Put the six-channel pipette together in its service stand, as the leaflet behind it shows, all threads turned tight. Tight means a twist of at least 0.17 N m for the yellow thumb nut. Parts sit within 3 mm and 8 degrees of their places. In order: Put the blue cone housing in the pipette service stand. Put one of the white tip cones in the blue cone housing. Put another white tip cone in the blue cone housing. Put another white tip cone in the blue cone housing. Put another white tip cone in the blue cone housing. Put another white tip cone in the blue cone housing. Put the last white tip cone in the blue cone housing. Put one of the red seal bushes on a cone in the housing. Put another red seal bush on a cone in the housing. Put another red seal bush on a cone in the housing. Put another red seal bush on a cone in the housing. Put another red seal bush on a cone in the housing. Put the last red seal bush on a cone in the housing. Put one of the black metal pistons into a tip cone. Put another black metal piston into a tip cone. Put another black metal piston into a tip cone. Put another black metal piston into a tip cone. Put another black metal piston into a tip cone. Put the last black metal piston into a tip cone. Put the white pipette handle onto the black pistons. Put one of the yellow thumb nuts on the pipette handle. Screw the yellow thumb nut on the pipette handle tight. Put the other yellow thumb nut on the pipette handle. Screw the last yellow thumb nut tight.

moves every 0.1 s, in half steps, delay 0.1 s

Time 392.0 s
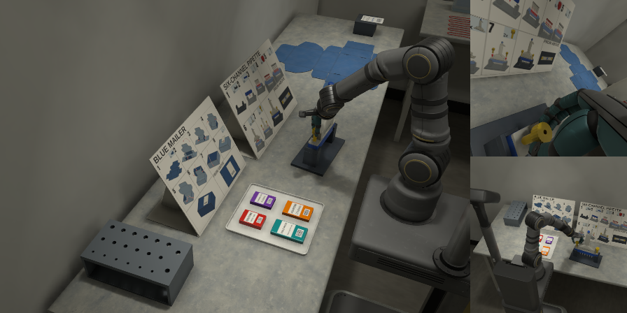C539 R571713542501600501507499600019t513523605i521555606m506555606e610614472

R500500500500546500500t502519493i498492497m499493496
R501500502500590500500t502523491i498488496m500489495
R499500503500624500500t501518494i499491497m500492497e435530543
R501500502500640500500t502520493i499489497m500490497
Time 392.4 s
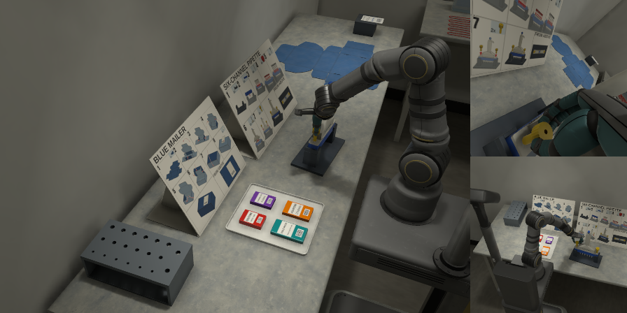C539 R570713542500600500535499594017t513525604i520554605m505555604e604616475

R502500499500646500500t502522492
R502500499500648500500t503522491
R502500499500648500500m499490496
R500500500500648500500
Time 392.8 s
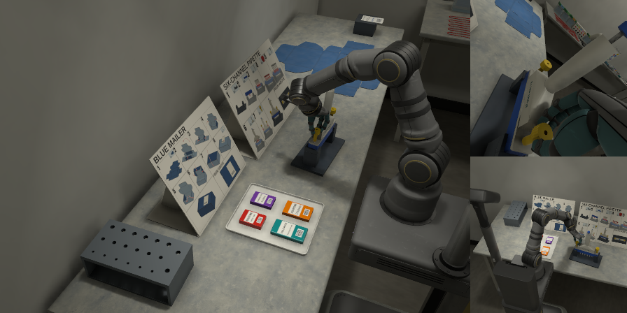C539 R571713542500600500592500539016t511525604i521553605m506555605e593624484

R500500500498648501500
R500500500498640501500
R497500499498602501500
R497500499500558500500t503516495i498493498m500492497
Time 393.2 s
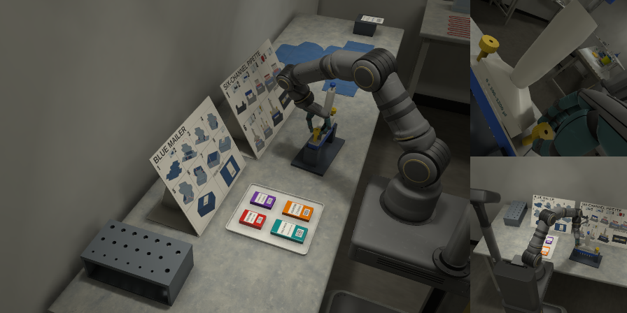C539 R571713542500600500592500460016t512525604i521553605m505555605e587633494

R499500498500522500500t501506499i499497499m500497499
R500500500500498500500t500499500i500501500m500501500
R500500500500454500500i500501500m500502500e507484485
R500500500500410500500t500499499i500502500m500502500
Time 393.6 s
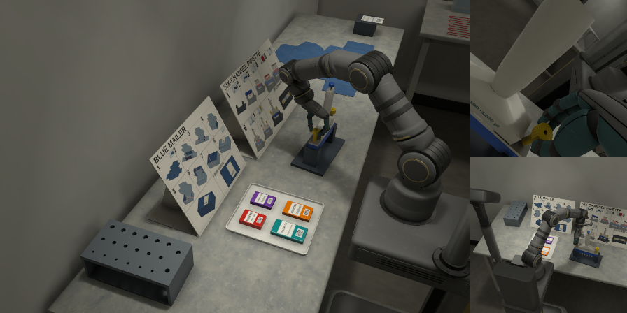C539 R571713542500600500585500448020t512523604i521554605m505556605e587634494

R500500500500376500500t500499500i500502500m500503500
R500498500500360500500t499496500i500505500m500504500
R500498500499352498500t500496500
R500498500501352497500
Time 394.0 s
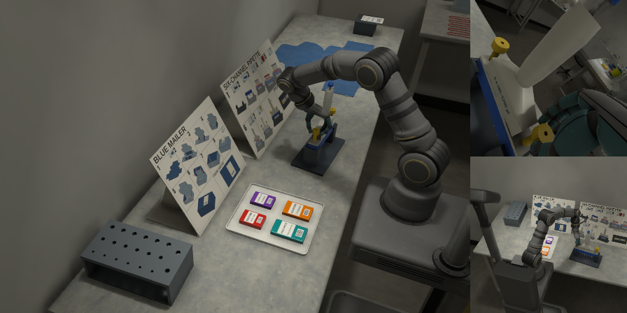C539 R571714542499600500599501511026t512520604i521558605m505559605e592626485

R497498499501352497500
R497498499500352500500
R497500499500352500500
R499500498500360500500
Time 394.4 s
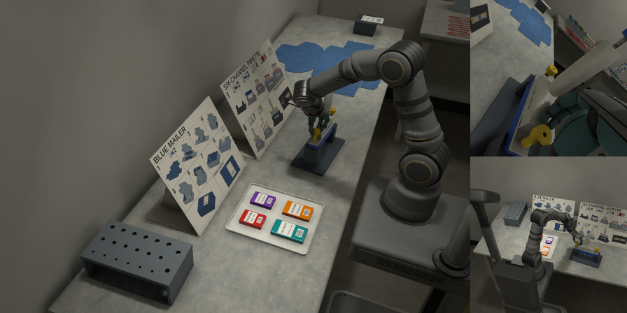C539 R571713542500600500558500581030t512518604i521560605m505561605e603617476

R499500496500398500500
R499500496500442500500t501502501i499497500m500498500
Rt501507501i499492500m500492500
R498500501500494500500i500496500m500494500
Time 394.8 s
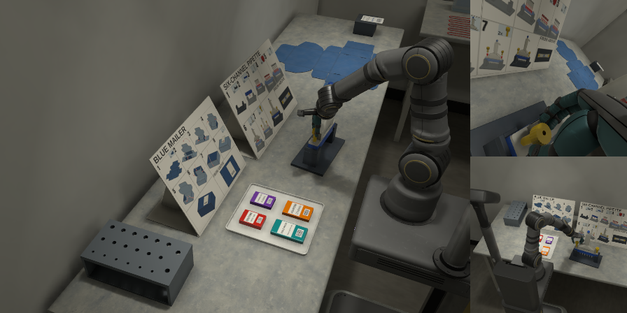C539 R571713542500600500508500600028t512519604i520558605m505559605e611614472

Rt501507498i500496499m500497499
R500500500500508500500t501514496i499493498m500495498
R499500503500546500500t502521492i498489496m499491496
R499500503500592500500t502521492i498488496
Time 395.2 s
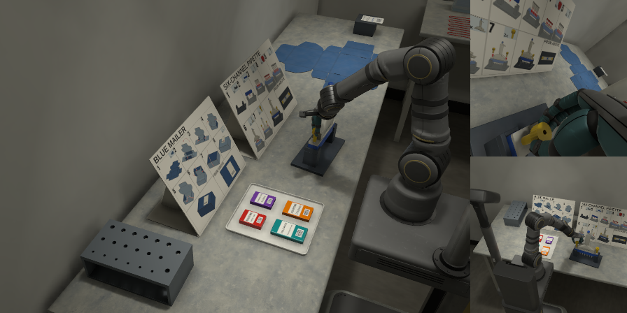C539 R571713542500600500509499600018t513524604i520555605m505554604e610615472

R499500503500626500500t502522492i498487496m499490496
R500500500500640500500t503522492m500491497
R500500500500646500500e424546558
R499500498500648500500m500492497
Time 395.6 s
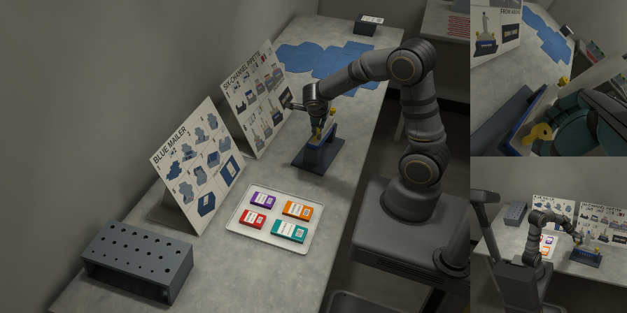C539 R571713542500600500568500573016t511524604i520553605m505552604e598620479

R499500498500648500500
R499500498498648501500
R499500498498648501500
R500500500498640501500t506522491
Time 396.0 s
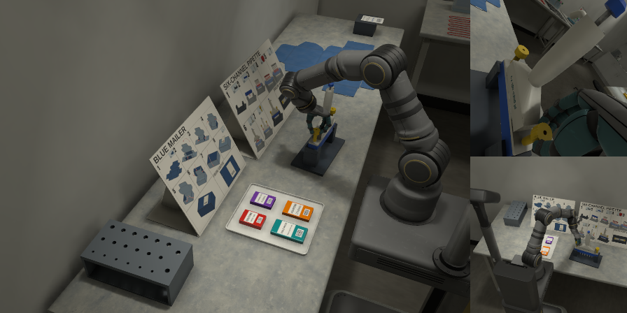C539 R571713542500600500600500499016t511525604i520553605m505553604e589629489

R498498501500602500500
R500498500500558500500t504517494i499491497m500494497
Rt501506499i500497499m500498499
R500498500500498500500t499499500i499500500m500501500
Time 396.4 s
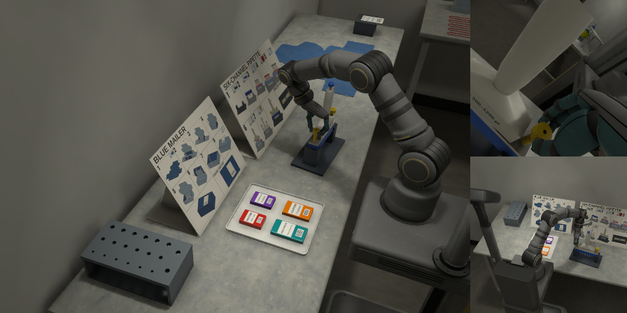C539 R570713542500600500585500447016t512525604i520554605m505553604e587634495

R500500500500454500500t499499500i499501500m500501500e506486487
R500500500500410500500t500499500i500502500m500502500
R500500500500376500500t500498500i500502500m500502500
R500498500499360498500t500495500i500505500m500506500
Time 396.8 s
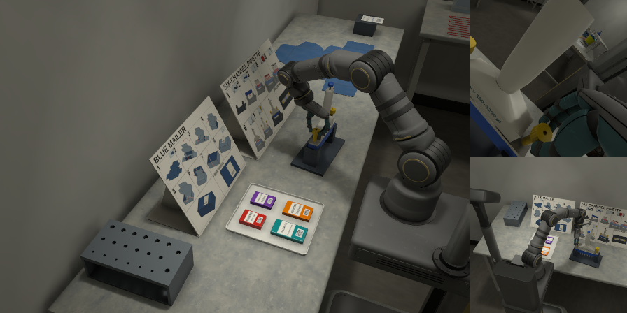C539 R571714542500600500596501472021t511522604i520556605m505555605e589630491

R498498501499354498500t500495500i500504500
R498498501499352498500t501497500
R498498501499352498500t501499500m501502501
R499498498500352500500
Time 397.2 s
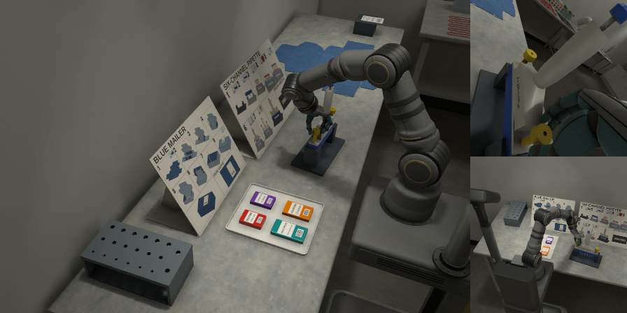C539 R571713542500600500586500551030t512517604i520560605m505560605e597621480

R499500498500352500500
R499500496500360500500
R499500496500398500500
hold
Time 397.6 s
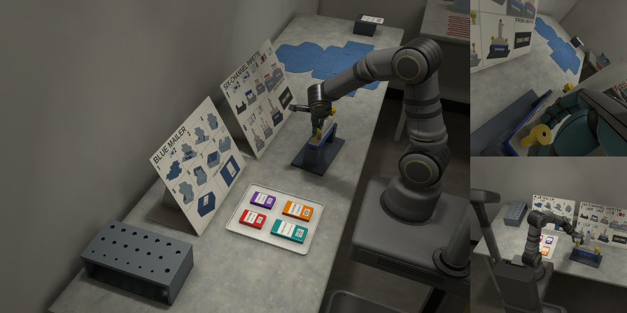C539 R571713542501600500523500597031t512517604i520560605m506561606e609615473

hold
R498500501
hold
R500500500500500500500
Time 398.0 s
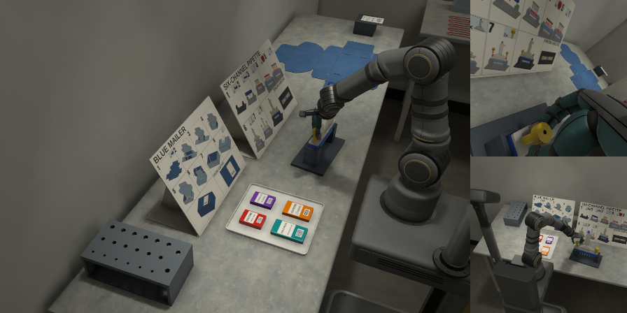C539 R571713542500600500507500600031t512517604i520560605m506561606e611614472

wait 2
Rt501506500i500495500m500494500
Rt501511500i500489500m500489500
Rt501504500i500498500m500498499
R500502500500508500500t501510498i499496499m499496498
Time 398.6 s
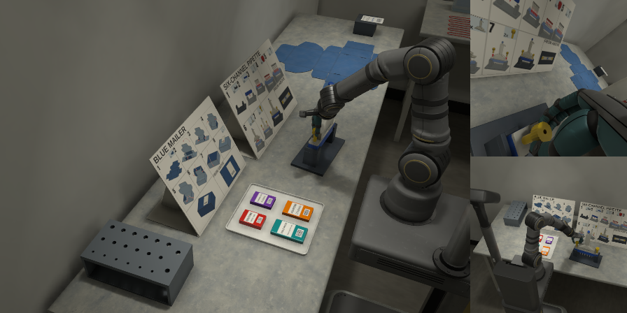C539 R571713542500600500507500600020t513523605i520555606m506555606e611614472

R500502500500546500500t501518494i499492497m499493496
R501500502500590500500t502522492i499489496m499490496
R501500502500624500500t501517494i499491497m500491497
R501500502500640500500t502516495
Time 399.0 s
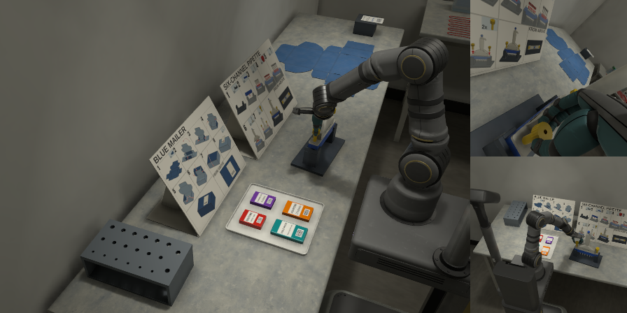C539 R571713542500600500544500590017t513525604i520554605m505555605e605616475

R500500500500646500500t502519494i498491498m500491497e422548559
R500500500500648500500t503522492i498490497m499490496
R500500500500648500500t503523491
R502500499500648500500
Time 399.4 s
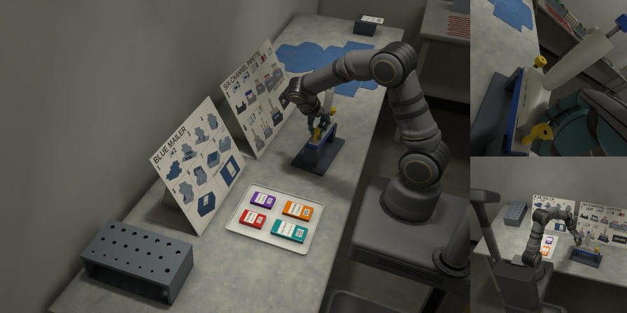C539 R571713542499600501596500529017t512525604i520553605m505554605e593624484

R501500497498648501500
R500500500498640501500
R499500498497602499500
Rt502517494i499492497m500492497
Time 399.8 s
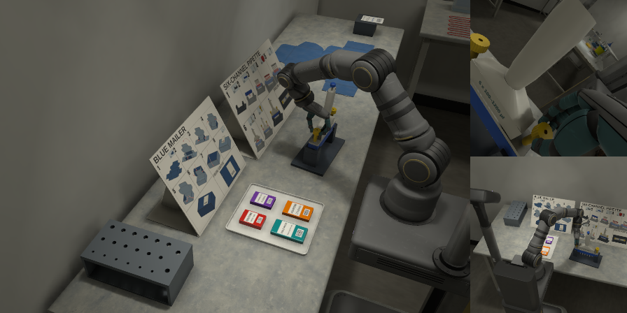C539 R571713542499600501592501460016t513525604i520554605m505554605e588631492

Rt501506498i500497499m500497499
R500500500500498500500t500499500i500501500m500501500
R500500500500456500500t500499500i500502500e508484486
R500500500500410500500t500499500i500502500m500502500
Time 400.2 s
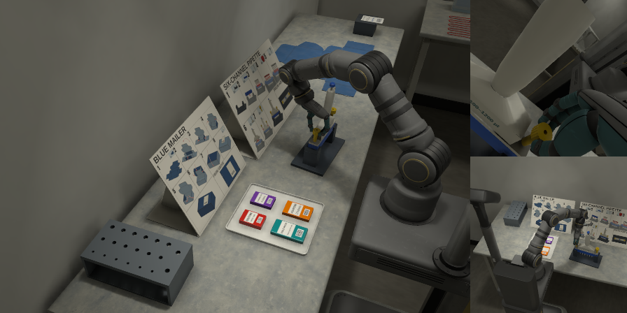C539 R571713542500600500585500448020t512523604i520555605m505555605e587634495

R500500500500376500500t500499500i500503500m500503500
R500500500500358500500t499496500i500504500m500505500
R500498500500352500500t499496500i500504500
R500498500501350497500
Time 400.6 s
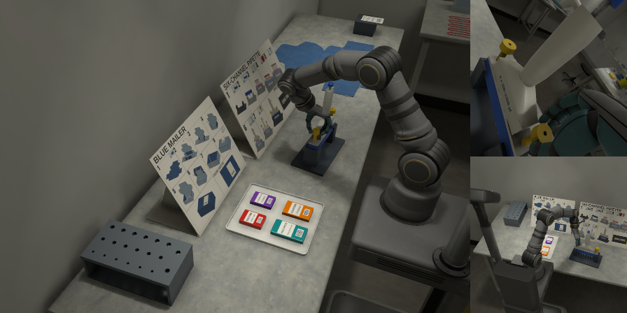C539 R571714542500600500598500521028t513519604i520559605m505560605e592625485

R497498499501352497500t500499500
R497498499501352497500
R497500499499352498500
R499500496500360500500
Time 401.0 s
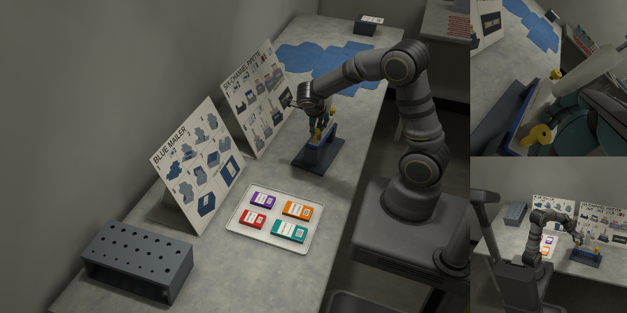C539 R571713542501600501550499587030t512518604i520560605m505561605e603617476

R499500496500398500500
R499500496500442500500t500503500i500498500m501498500
Rt500508500i500493500m501492500
Rt500505500i500496500m500496500
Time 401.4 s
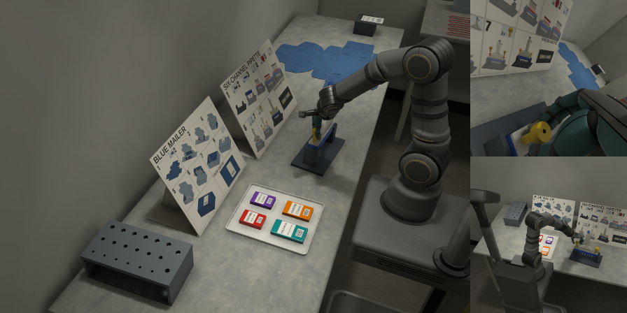C539 R571714542501600501507499600025t512521604i520558605m506558605e610614472

Rt501507499i499498500m500497499
R498500501500508500500t502513496i499495499m499495498
R499500503500548500500t502521492i498490497m499491496
R499500503500592500500t502520492i498489496
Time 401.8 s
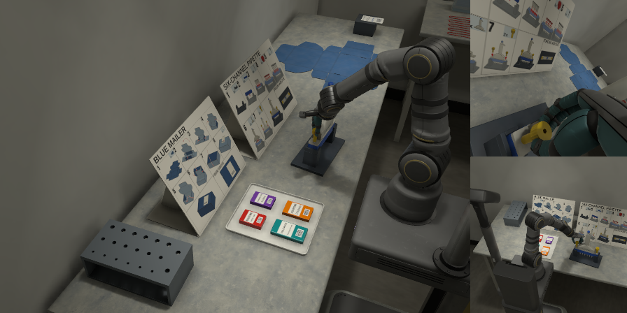C539 R571714542501600501513499599017t513526603i520556605m505554604e610615472

R499498503501626502500t502520493i498487496m500491497
R500500500501640502500t503521492
R500500500500646500500i499489497e424548558
R500500500498648501500
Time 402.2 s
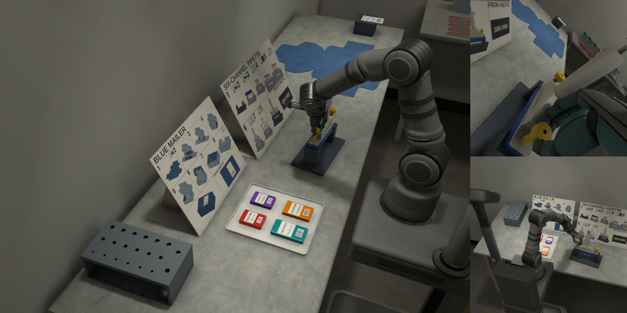C539 R571713542500600501575500566016t510525604i520554605m505553604e598620479

R500500500498650501500t505522492
R500500500498650501500
R500500500500648500500
R500500500500640500500
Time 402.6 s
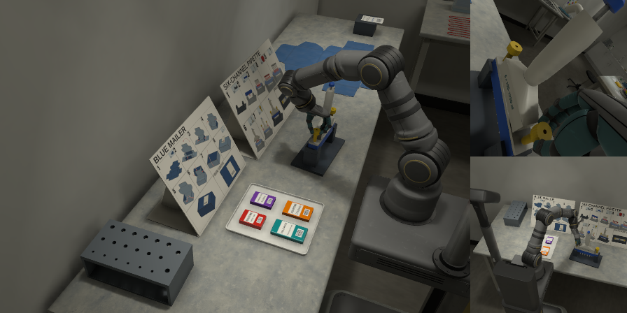C539 R571714542500600500599500488016t510526604i520554605m505553604e589629489

R500500500498602501500
R500500500498560501500t504517495i498492498m500494498
Rt501506498i499497499m500498499
R502500499500500500500t500499500i500501500m500501500
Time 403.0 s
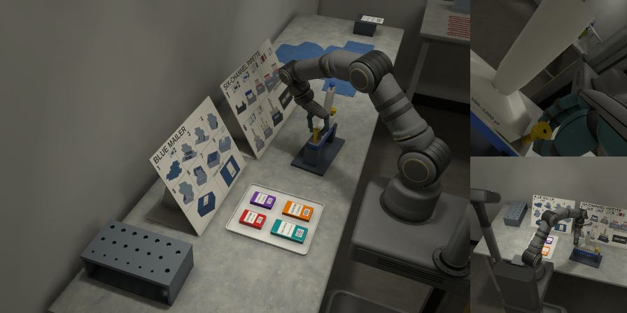C539 R571714542499600500585501447016t510525604i520555605m505554605e587634495

R502500499499456498500t500499500m500501500
R500500500499410498500t500499500i500502500m500502500e511468466
R500500500499376498500t500499500i500502500m500503500
R500498500500360500500t500496500i500505500m500505500
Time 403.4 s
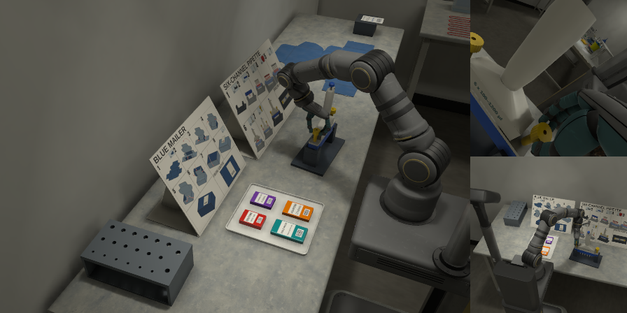C539 R571714542500600500598500481022t511522604i520557605m505556605e588630491

R498498501500352500500t501495500i500503500
R498498501500350500500t502495500i500502500
R497498499502352499500t502498500
R497498499501352497500t501500500m500501500
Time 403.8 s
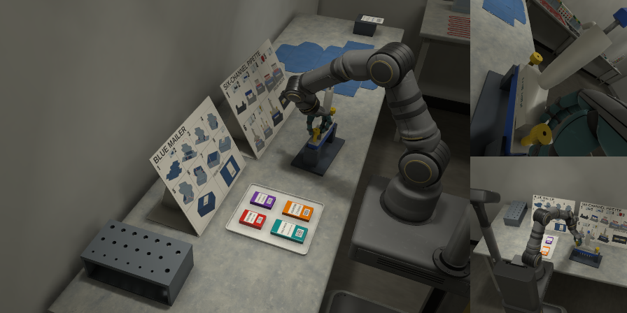C539 R571714542500600500580500560030t512517604i520560605m505560605e597621480

R499498498499354498500
R499500498499360498500
R499500496500398500500
hold
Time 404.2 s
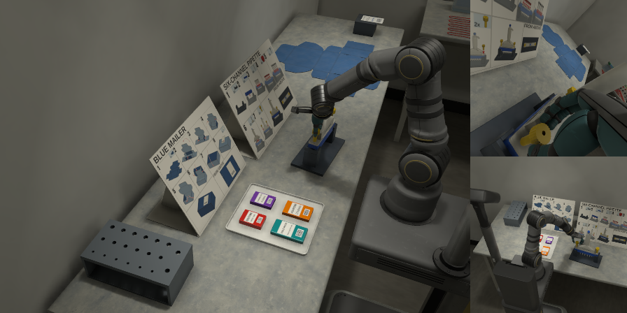C539 R571713542501600500517499599030t513518604i520560605m505560605e609615473

hold
R498500501500494500500
hold
hold
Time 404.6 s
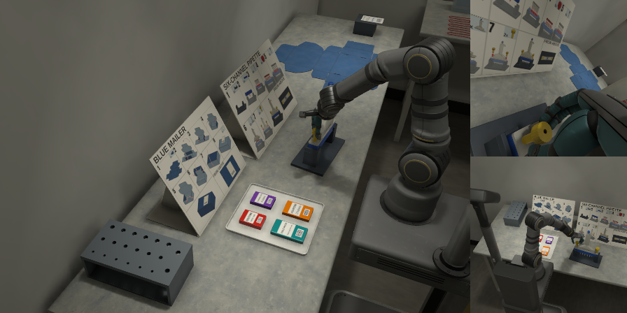C539 R571713542501600501507499600030t513518604i520560605m505560605e611614472

Rt500505500i500495500m500496500
R501502502t500511500i500490500m500490500
Rt500503500i499499500m500499500
R501500502500508500500t501509498i499497499m500497499
R501500502500546500500t502517494i498493497m500494497
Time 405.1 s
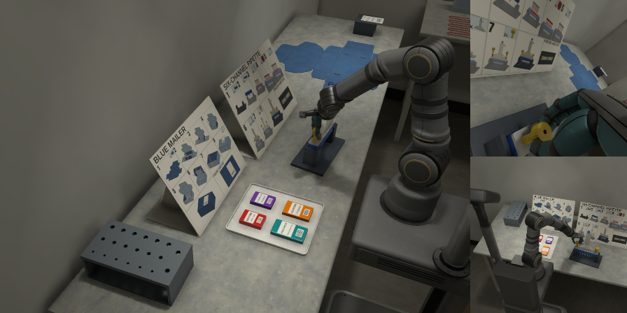C539 R571714542501600501507499600021t513523605i520556605m505556605e610614472

R499500503500590500500t502521492i498489496m500491496
R499500503501624502500
R500500500500640500500t502521492i499489497m499491497
R500500500500646500500e424548558
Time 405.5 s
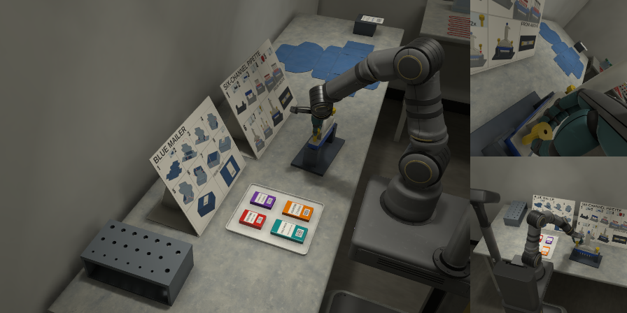C539 R571714542500600501552500585017t512525604i520554604m506555604e601618477

R500500500500648500500
R500500500498650501500t503522492i498491497
R502500499498650501500
R500500500498648501500
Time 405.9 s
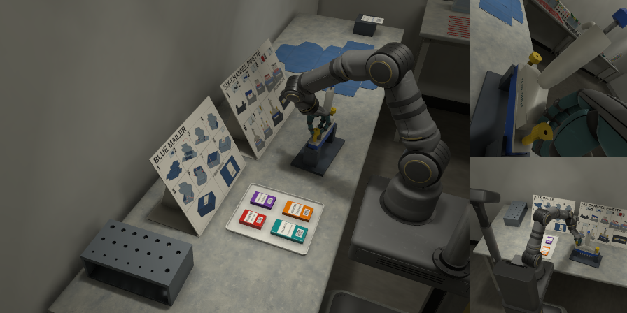C539 R571714542500600501598500519017t511525604i520553605m505555604e590627487

R500500500500640500500
R499500498500602500500
Rt503516495i499493498m500493497
Rt501506498i500498499m500497499
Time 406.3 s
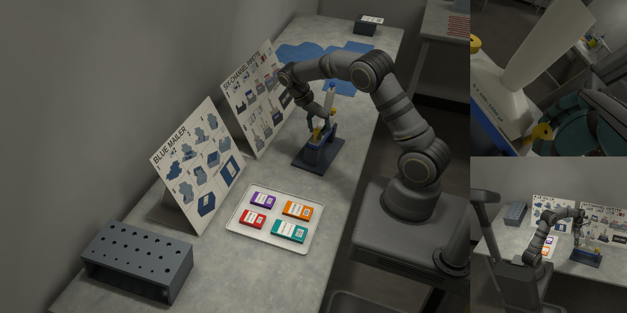C539 R571714542500600501587500451017t511525604i520554605m505555604e587634494

R500500500498498501500t500499500i500501500m500501500
R500500500500456500500t500499500i500501500
R500500500500410500500t500499500i500502500m500502500e511468466
R500500500499376498500t500499500i500503500m500503500
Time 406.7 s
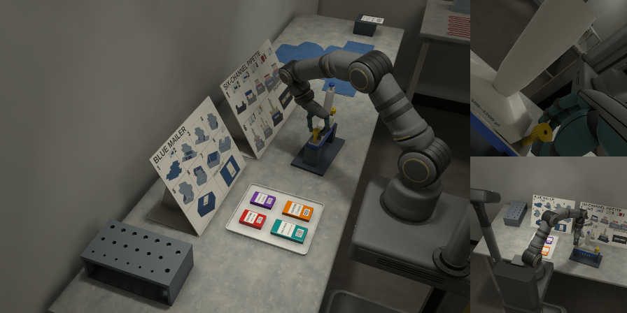C539 R571714542500600500590501457021t512522604i520555605m505556605e588632492

R500498500499360498500t499497500i500504500m500504500
R498498501499354498500i500502500m500502500
R497498499500352500500
R497498499500352500500
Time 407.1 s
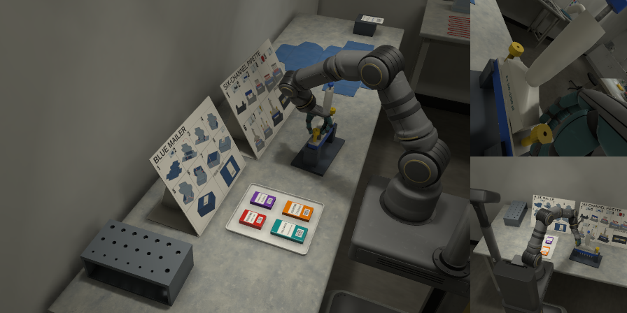C539 R571714542500600500595500531027t511519604i520558605m505559605e594623483

R499498498502352499500
R499498498501352497500t501499500i500501500
R499500496499360498500m500501500
R499502496499398498500i500502500
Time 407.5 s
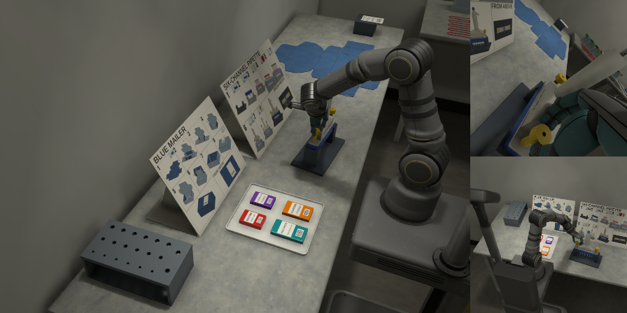C539 R571713542501600501541499591028t512519604i520559605m505559605e607616474

R499500496500442500500t501502501i500499501m500499501
R497500499t501508501i500493501m500492501
Rt501503500i499497500m500498500
R499500503t501511497i499495498m500495498
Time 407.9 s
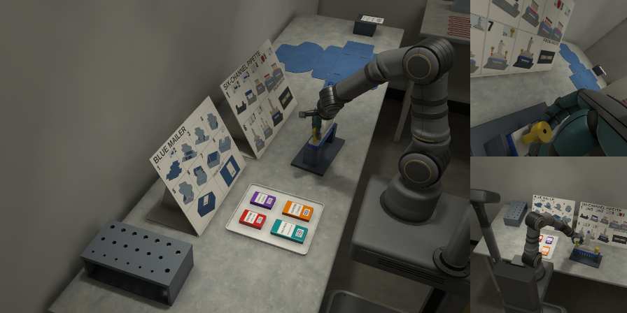C539 R571714542501600501507499600021t513522605i521557606m505556606e610614472

R501500502500508500500t502518494i498491497m500493497
R501500502500546500500t502523491i498488496m500489496
R499498503501592502500
R499498503501626502500
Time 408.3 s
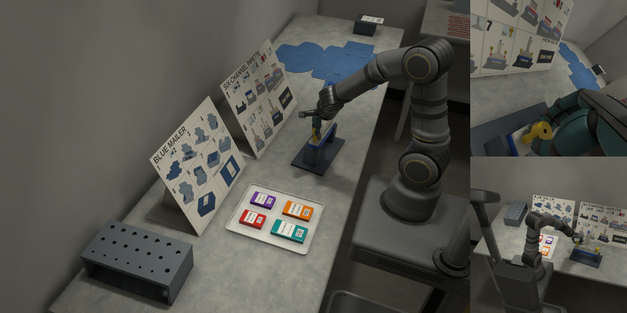C539 R571714542501600501519499598016t512526604i520555605m505554604e607615473

R500500500500642500500t503522492i499489497
R500500500500646500500e424548558
R500502500498648501500
R500500500498648501500
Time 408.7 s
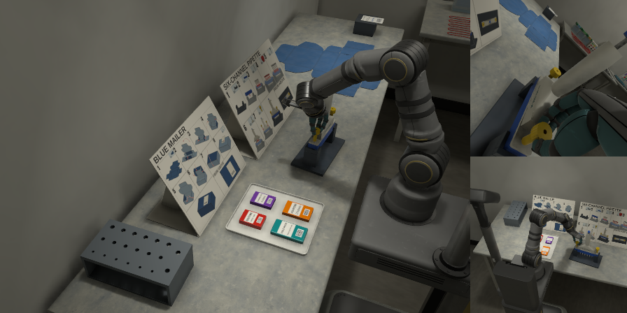C539 R571713542500600501582500557016t511525604i520554605m505553604e595622482

R500500500498650501500
R500500500500648500500
R500500500500642500500
R500500500500602500500
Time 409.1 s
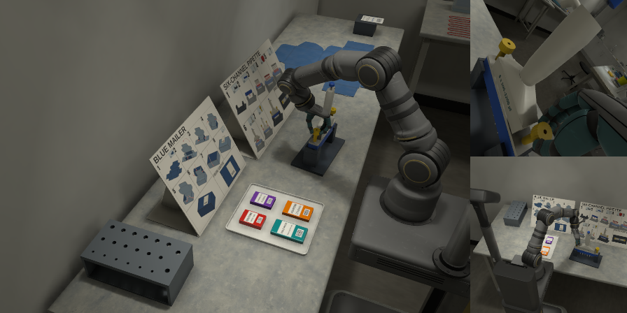C539 R571714542500600501598501478016t511525604i520554605m505553604e588632492

R500500500498558501500t504517494i499492497m500493497
Rt501506498i499497499m500498499
R500498500500500500500t500499500i500501500m500501500
R500498500499456498500t500499500i500501500m500501500
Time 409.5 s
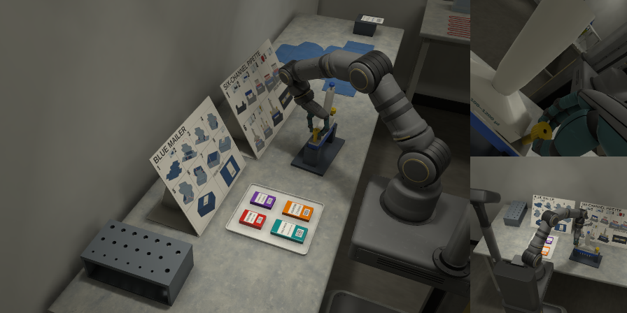C539 R571714542499600500585501447017t511525604i520555605m505554604e587634495

R500498500499410498500t500499500i500502500m500502500
R500500500499376498500t500499500i500503500m500503500e522452449
R500498500500360500500t500495500i500505500m500505500
R500498500500354500500t500495500i500503500
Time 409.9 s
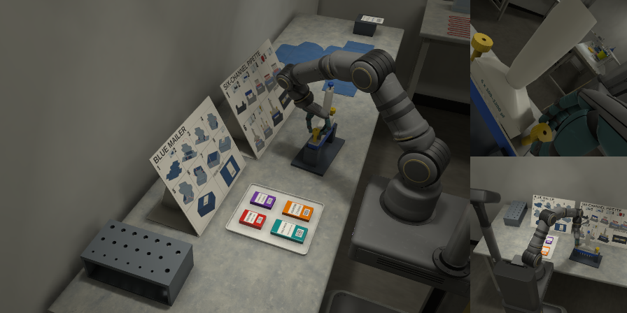C539 R571714542500600500600500491023t512521604i520558605m505557605e590628488

R499498498500352500500t501496500
R497498499501352497500t501499500
R497500499501352497500
R499500498499352498500
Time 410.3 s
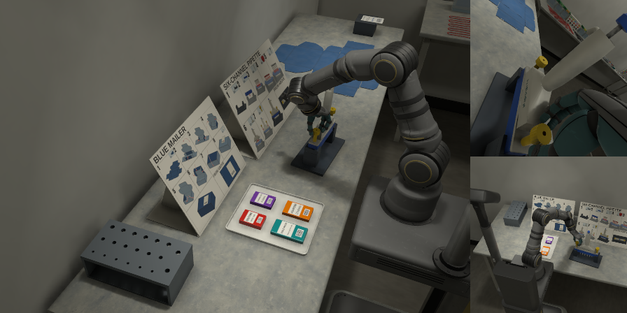C539 R571714542500600500574500567030t512517604i521560605m505560605e600619478

R499500498500360500500i499501500
R499500496500398500500
hold
hold
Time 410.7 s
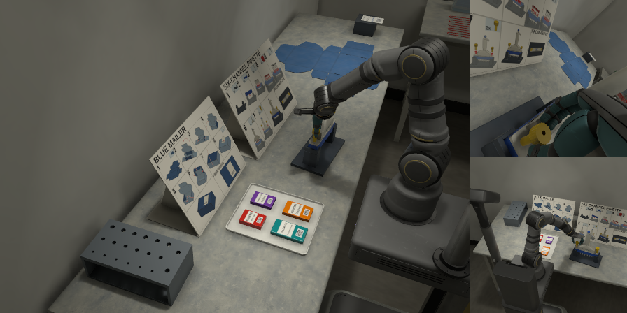C539 R571714542501600501512499599030t512518604i520561605m505560605e610614472

hold
hold
hold
Rt500505500i500495500m500496500
Rt500511500i500490500m500490500
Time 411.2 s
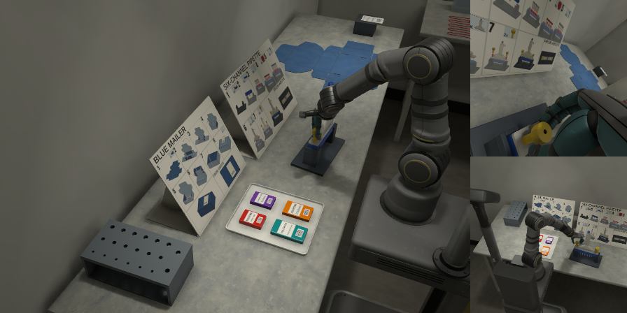C539 R571714542500600501507499600030t512518604i520561605m505560605e610614472

Rt500503500i500497500m500499500
R501502502500506500500t501508498i500498499m500498499
R500502500500546500500t502516495i499494498m499494497
R501500502500590500500t502518494i499492498m499492497
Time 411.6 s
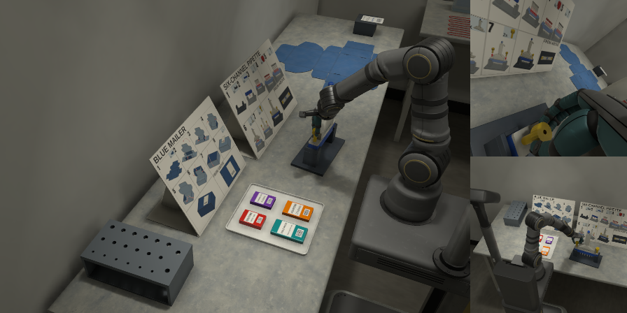C539 R571714542500600501509499600019t513524604i520556605m505556604e610615473

R499500503500626500500t501513496i499494498m500494498
R501500502500640500500t501516495i499493498m500493498
R500500500500646500500t502519494i499492498m500492498
R502500499498648501500t503522492i499492498m500491497e429554563
